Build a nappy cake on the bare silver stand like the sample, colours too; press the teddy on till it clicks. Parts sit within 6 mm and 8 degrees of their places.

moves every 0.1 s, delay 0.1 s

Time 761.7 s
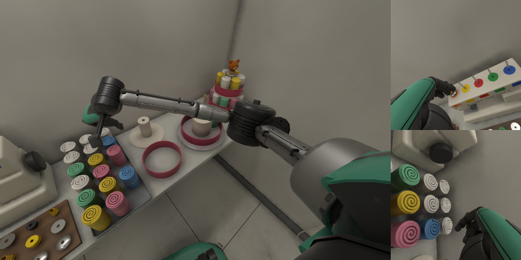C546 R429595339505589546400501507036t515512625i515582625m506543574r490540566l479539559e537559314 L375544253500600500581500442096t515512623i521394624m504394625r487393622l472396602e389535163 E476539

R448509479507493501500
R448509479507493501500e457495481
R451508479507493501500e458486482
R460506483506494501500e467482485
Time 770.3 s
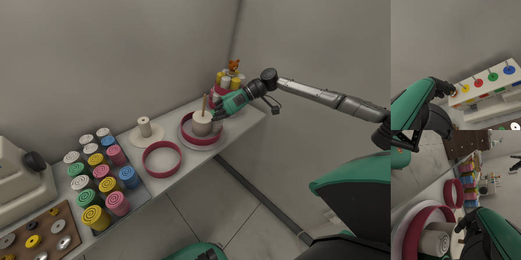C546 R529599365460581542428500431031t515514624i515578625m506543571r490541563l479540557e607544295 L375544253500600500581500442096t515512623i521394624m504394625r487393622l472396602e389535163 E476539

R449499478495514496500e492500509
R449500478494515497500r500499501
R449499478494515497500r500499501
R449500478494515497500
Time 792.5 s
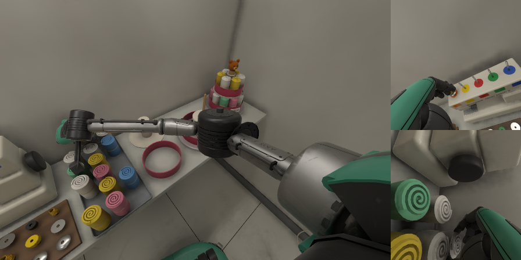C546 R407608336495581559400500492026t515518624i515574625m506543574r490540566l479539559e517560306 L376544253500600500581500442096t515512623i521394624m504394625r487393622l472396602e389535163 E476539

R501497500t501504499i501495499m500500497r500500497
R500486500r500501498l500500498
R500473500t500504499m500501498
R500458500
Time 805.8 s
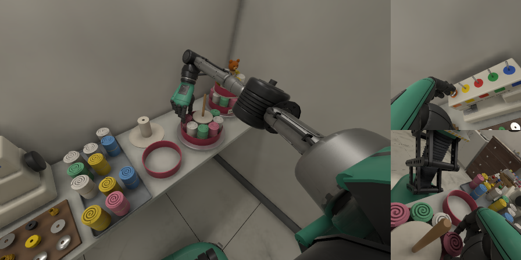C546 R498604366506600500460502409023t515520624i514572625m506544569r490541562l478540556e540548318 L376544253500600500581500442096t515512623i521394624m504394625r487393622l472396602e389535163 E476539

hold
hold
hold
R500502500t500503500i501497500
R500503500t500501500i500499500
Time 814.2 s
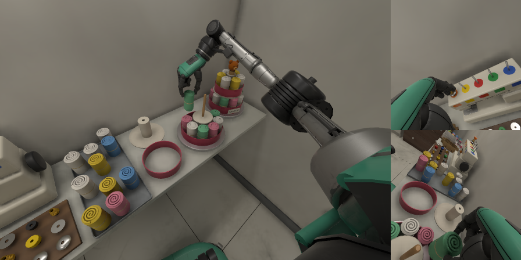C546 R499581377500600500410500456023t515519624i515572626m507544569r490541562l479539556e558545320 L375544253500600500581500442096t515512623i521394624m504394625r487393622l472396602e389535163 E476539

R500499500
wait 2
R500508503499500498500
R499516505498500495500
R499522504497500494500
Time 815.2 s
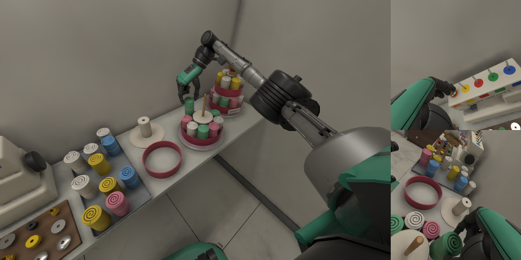C546 R499591378508600496410505456023t515519624i515572626m507544569r490541562l479539556e550545320 L376544253500600500581500442096t515512623i521394624m504394625r487393622l472396602e390535163 E476539

R500519500
R500520499501500501500
R501520499501500502500
R502517499502500503500
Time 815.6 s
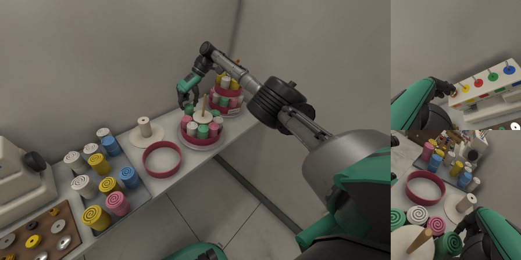C546 R499599378508600496410505456023t515519624i515572626m507544569r490541562l479539556e550549319 L375544253500600500581500442096t515512623i521394624m504394625r487393622l472396602e390535163 E476539

R502513499502501504500
R501508499
hold
hold
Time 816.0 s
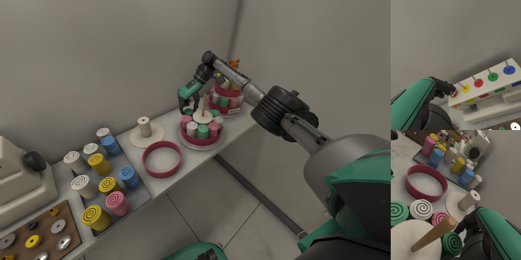C546 R499605378504600498410503457023t515519624i515572626m507544569r490541562l479539556e553553318 L375544253500600500581500442096t515512623i521394624m504394625r487393622l472396602e389535163 E476539

hold
R500500500t499502499
R500501500t500501500i500499500
R500501500t500499500i500501500
Rt501499500i500502500
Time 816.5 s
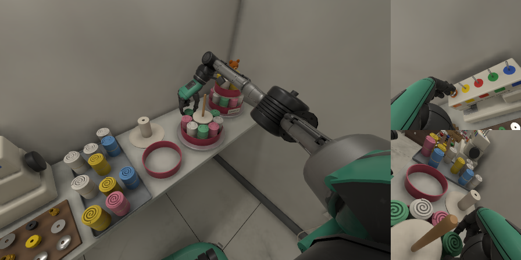C546 R499606378503600498410502457024t515519624i515572626m507544569r490541562l479539556e553553318 L375544253500600500581500442096t515512623i521394624m504394625r487393622l472396602e389535163 E476539

R500499500t500498500i500503500
R500495500t500497500i500503500e502495502
R499484499t500495500i500507500m500500501r500500501l500500501
R496475496t500498500i500503500m500500503r500500502l500500502
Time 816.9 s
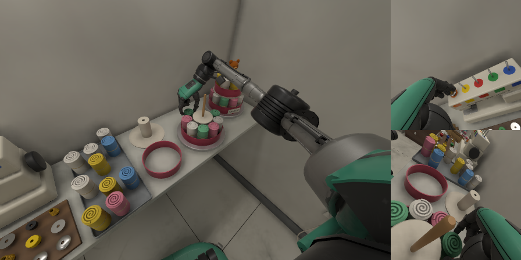C546 R499604378504600498410503457028t515516624i515576626m506544569r490541562l479539556e553552318 L375544253500600500581500442096t515512623i521394624m504394625r487393622l472396602e390535163 E476539

R480479487500503500500t500494500i500506500m500500504
R465491477500507500500t500497500r500500502l500500502
R454500470500509500500m500500502
R452501469500509501500r500500502
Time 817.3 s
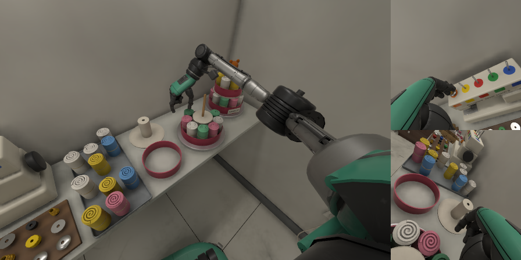C546 R489598372503600499407503462036t515511624i515582626m506544573r490541564l478539558e556553318 L375544253500600500581500442096t515512623i521394624m504394625r487393622l472396602e389535163 E476539

R451500469500509501500r500499501l501500501e497508498
R452500469500509501500e493505499
R452501470500509501500
R452501470500509501500
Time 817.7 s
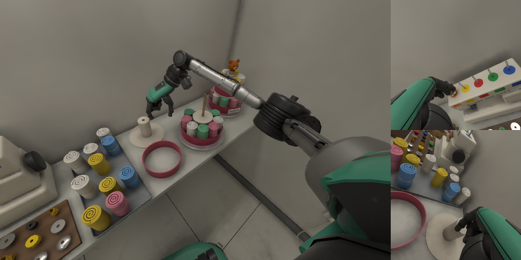C546 R469598359503600499403502474037t515511624i515582626m506544574r490540566l479539560e555556317 L375544253500600500581500442096t515512623i521394624m504394625r487393622l472396602e389535163 E476539

R452501470500509501500
R452501469500509501500
R452501470500509501500
R452500470501509501500e473499498
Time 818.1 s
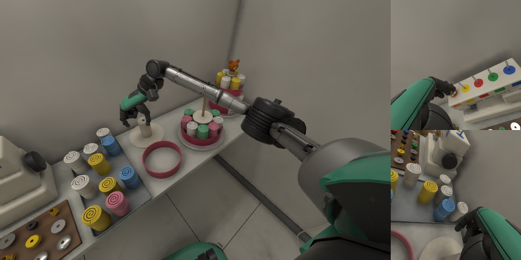C546 R449599347501600499401501487037t515511624i515582626m506544574r490540566l479539560e548559316 L375544253500600500581500442096t515512623i521394624m504394625r487393622l472396602e389535163 E476539

R452500470501509501500e471497497
R452500470501509500500
R452500471500509500500
R454501472500509501500
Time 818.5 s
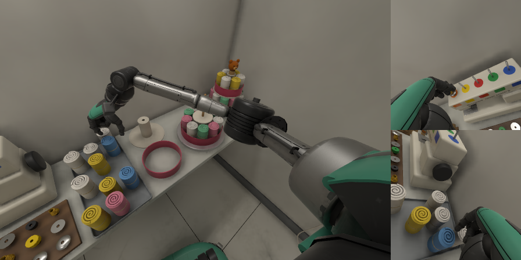C546 R430599335501600500400501499037t515511624i515582626m506544574r490540566l479539560e535558314 L376544253500600500581500442096t515512623i521394624m504394625r487393622l472396602e389535163 E476539

R463501477501507501500
R474500483501505501500
R487499492
hold
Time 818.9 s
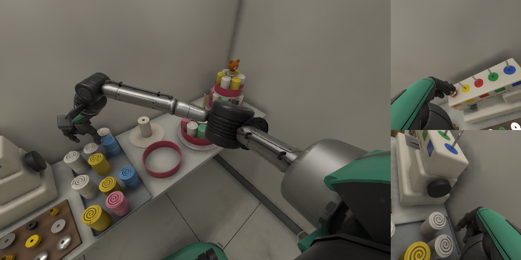C546 R416599327500600500400500508037t515511624i515583626m506544574r490540566l479539560e523557310 L376544253500600500581500442096t515512623i521394624m504394625r487393622l472396602e390535163 E476539

R500500500
R500500500500500500500
hold
R501501500t500503500i500498499
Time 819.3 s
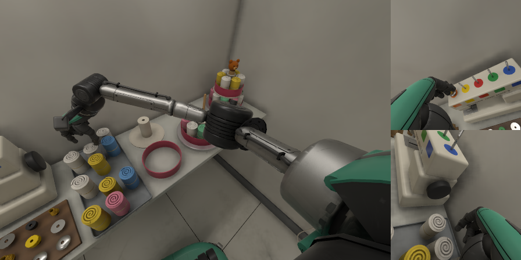C546 R415599326500600500400500509037t515511624i515583626m506544574r490540566l479539560e522557310 L376544253500600500581500442096t515512623i521394624m504394625r487393622l472396602e389535163 E476539

R501508500
R502517500t500504500i500497500m500500498r500500498l500500498
R502520500t500501500m500500501r500500501l500499500
R501518500t500503500i500496500m500500499r500500499l500500499
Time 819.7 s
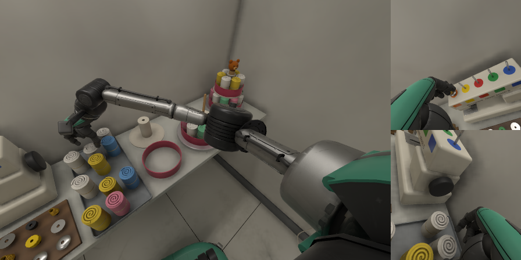C546 R416603326500600500400500509033t515514624i515580625m506544573r490540565l479539559e522559309 L375544253500600500581500442096t515512623i521394624m504394625r487393622l472396602e389535163 E476539

R500513500t500501500i500498500m500500501r500500501l500500501
R500508500t500504500i500495500
Rt500504500i500495500
Rt500504500i500495500
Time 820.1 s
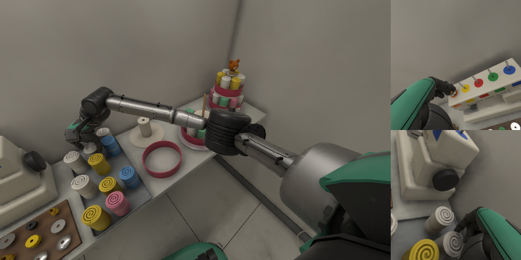C546 R416608326500600500400500509028t515517624i515576626m506544574r490540566l479539559e522561308 L376544253500600500581500442096t515512623i521394624m504394625r487393622l472396602e390535163 E476539

Rt500504500i500499500
Ri500496499r500500499l500500499
R500497500t500503499m500500498r500501498l500500498
R500486500i501494499m500500497r500500497
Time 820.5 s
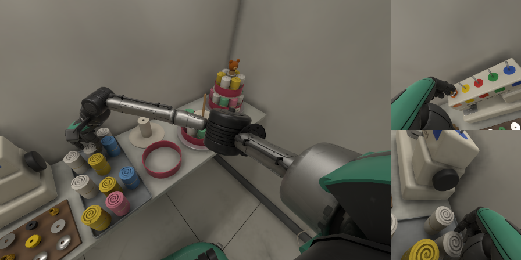C546 R416608326500600500400500509025t515519625i515574625m507544574r490540565l478539559e522561308 L376544253500600500581500442096t515512623i521394624m504394625r487393622l472396602e389535163 E476539

R500472499t500503500m500500497l501501498e501486506
R500457499t500504500m500500497r500500498l501501498e500479508
R501447500i500497500
R502442500
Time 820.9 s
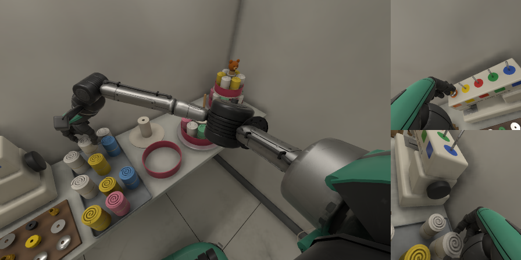C546 R416596326500600500400500509025t515518625i515572625m507544570r490540563l479540556e523557310 L376544253500600500581500442096t515512623i521394624m504394625r487393622l472396602e389535163 E476539

R506445503
R519460511
R535477522500501500500
R545492529
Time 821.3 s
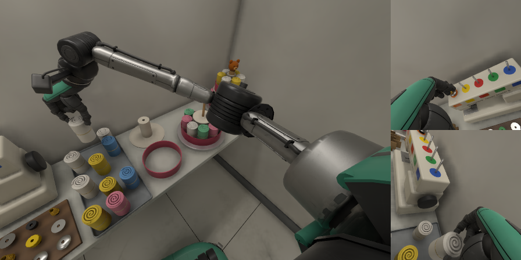C546 R421577330500600500400500509024t515519625i515573625m507544569r490540562l479540556e524548314 L376544253500600500581500442096t515512623i521394624m504394625r487393622l472396602e390535163 E476539

R548499531e541503511
R549503531500501499500t500504499i500495499r500501499e541503509
R548503531e540503506
R548504530e537505503
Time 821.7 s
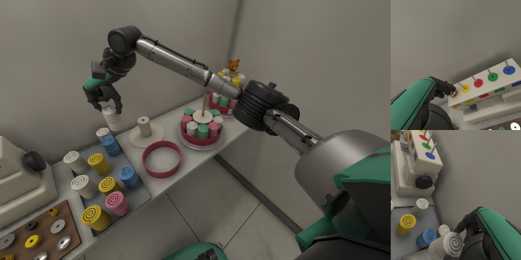C546 R440576342500600500401500511024t515519624i515572625m507544569r490541562l479540556e540549318 L376544253500600500581500442096t515512623i521394624m504394625r487393622l472396602e389535163 E476539

R548503530e536503501
R548504531500501500500
R548502531
R548503531
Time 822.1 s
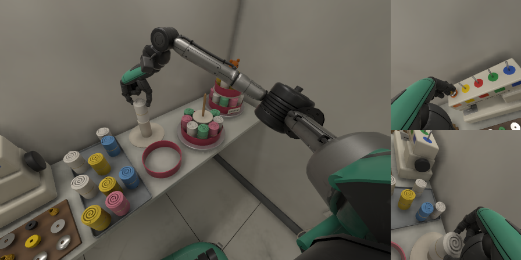C546 R460578354500600501401500512023t515519624i515572625m507544569r490541561l479540556e555551318 L376544253500600500581500442096t515512623i521394624m504394625r487393622l472396602e389535163 E476539

R548503531
R548503531499501500500
R548503531
R547502531500501500500e520495496
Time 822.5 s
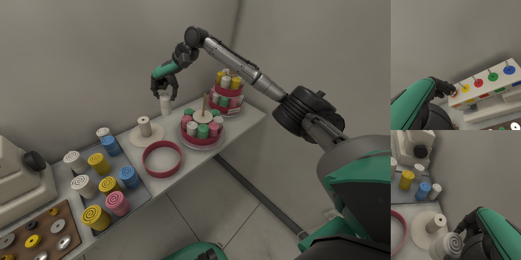C546 R479579367500600500401500513023t515519624i515572625m507544569r490541561l479540556e566552317 L376544253500600500581500442096t515512623i521394624m504394625r487393622l472396602e389535163 E476539

R547503530
R547503530
R545503529500501500500
R537502524
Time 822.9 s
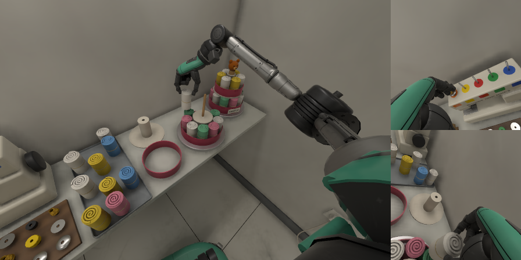C546 R499581379500600500401500513023t515519624i515572625m507544569r490541561l479540556e573550316 L376544253500600500581500442096t515512623i521394624m504394625r487393622l472396602e389535163 E476539

R526501517
R513500509
R505500503
hold
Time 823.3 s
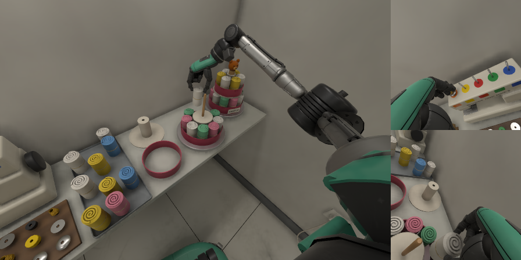C546 R508581385500600500401500514023t515519624i515572625m507544569r490541561l479540556e575549315 L376544253500600500581500442096t515512623i521394624m504394625r487393622l472396602e389535163 E476539

hold
R501508502499500498500
R501517503497500497500
R500522502496500497500
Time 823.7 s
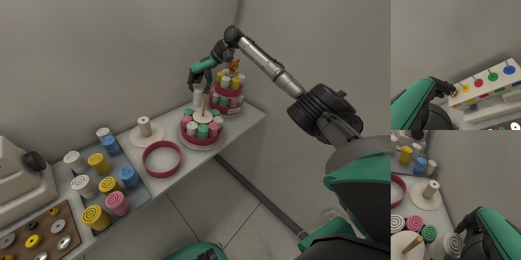C546 R509583386502600499401502514023t515519624i515572625m507544569r490541561l479540556e574549316 L375544253500600500581500442096t515512623i521394624m504394625r487393622l472396602e389535163 E476539

R499522500496500498500
R499521499
R500520499
R501519500
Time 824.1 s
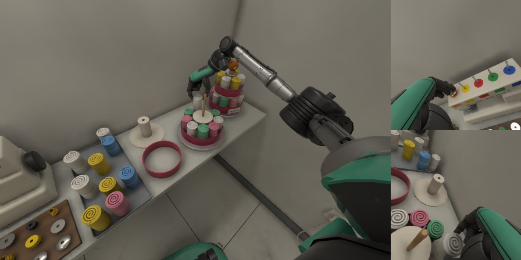C546 R509592386504600494401505514023t515519624i515572625m507544569r490541561l479540556e571552316 L376544253500600500581500442096t515512623i521394624m504394625r487393622l472396602e390535163 E476539

R500519500
R499519499501500500500e503505498
R499519499502500501500e506505497
R500517498503500501500e508507495
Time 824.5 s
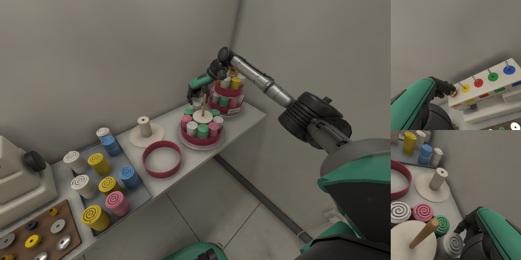C546 R508600385504600495401504514023t515519624i515572625m507544569r490541561l479540556e571554315 L376544253500600500581500442096t515512623i521394624m504394625r487393622l472396602e389535163 E476539

R501514498504500501500
hold
hold
R500499500
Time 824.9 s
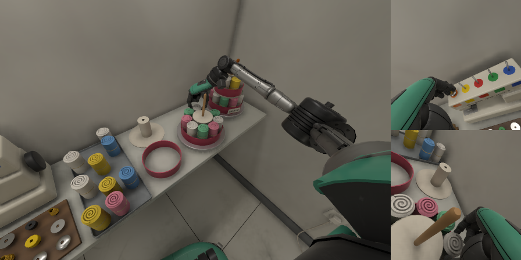C546 R509605385503600499401503514023t515519624i515572625m507544569r490541561l479540556e573557313 L376544253500600500581500442096t515512623i521394624m504394625r487393622l472396602e389535163 E476539

R500500500
hold
hold
R500501500t500502500i500498500
R500502500t500501500i500499500
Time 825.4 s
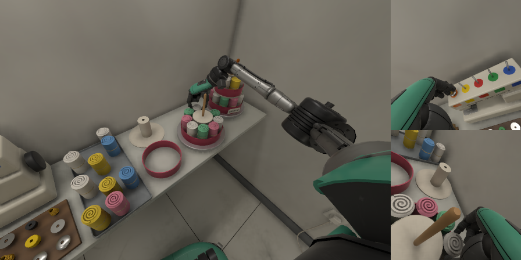C546 R509605385503600499401503514023t515519624i515572625m507544569r490541561l479540556e574557313 L376544253500600500581500442096t515512623i521394624m504394625r487393622l472396602e389535163 E476539

Rt500499500i500501500
Rt500498500i500502500
R500499500t500497500i500503500
R500495500t500497500i500503500
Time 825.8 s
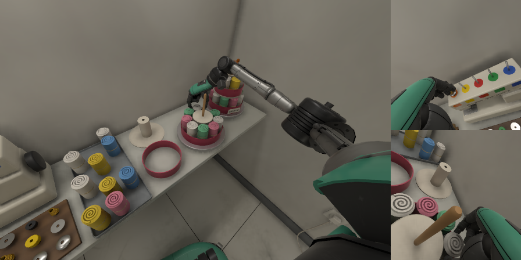C546 R509606385503600499401503514026t515518624i514573625m507544569r490541561l479540556e573557313 L376544253500600500581500442096t515512623i521394624m504394625r487393622l472396602e389535163 E476539

R499483498t500495500i500507500m500500502r500500502l500500501
R496474494t500499500i500503500m500500503r500499503l500500502
R483478481500499500500t500496500i500506500m500500504
R471489466500498500500r500500502l500500502
